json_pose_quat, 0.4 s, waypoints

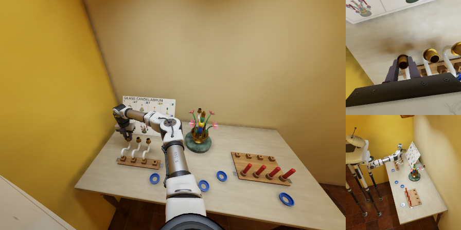R 626 512 872, -6 -1 -100, 24 -97 0, 25. Base. Camera 250 32 1486, 73 29 -62, 37 -93 0
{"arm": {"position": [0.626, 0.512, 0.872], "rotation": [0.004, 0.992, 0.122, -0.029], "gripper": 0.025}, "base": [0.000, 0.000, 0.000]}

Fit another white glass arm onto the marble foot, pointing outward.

{"arm": {"position": [0.627, 0.512, 0.887], "gripper": 0.000}}
